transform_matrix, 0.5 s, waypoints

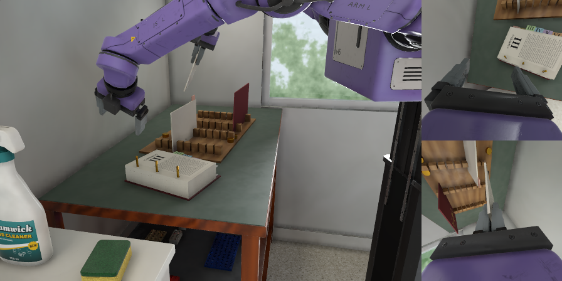R 520 -383 301, 31 -45 -84, 93 -5 37, 8. L 688 51 209, 21 -62 -76, -87 24 -44, 94. Base. Camera 464 862 436, 1 -94 -34, -100 0 -1
right matrix: 0.213 0.926 0.311 0.520 0.890 -0.052 -0.454 -0.383 -0.404 0.373 -0.835 0.301; gripper: 0.008
left matrix: -0.453 -0.866 0.213 0.688 -0.750 0.241 -0.616 0.051 0.482 -0.439 -0.758 0.209; gripper: 0.094
base: 0.000 0.000 0.000

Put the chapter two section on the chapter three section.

right matrix: -0.032 0.571 0.821 0.526 0.961 0.244 -0.132 -0.218 -0.276 0.784 -0.556 0.250; gripper: 0.000
left matrix: -0.453 -0.865 0.214 0.688 -0.750 0.240 -0.617 0.052 0.482 -0.440 -0.758 0.209
